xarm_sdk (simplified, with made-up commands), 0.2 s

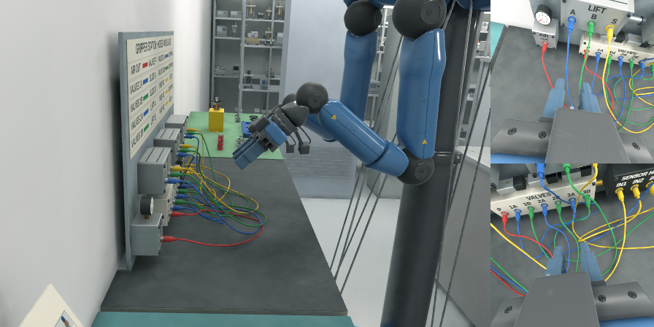R 465 -17 168, 71 -1 -71, 0 -100 0, 26. L 465 230 228, 71 0 -71, -1 -100 0, 26. Base. Camera 509 1245 529, -5 -96 -29, -100 4 5
right.set_servo_cartesian([464.6, -17.1, 167.5, 179.6, -45.0, 0.1])
right.set_gripper_position(233)
left.set_servo_cartesian([465.1, 229.7, 227.6, 180.0, -44.8, -0.4])
left.set_gripper_position(233)
base.move(0.0, 0.0, 0.0)

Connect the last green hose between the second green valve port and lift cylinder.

finish()
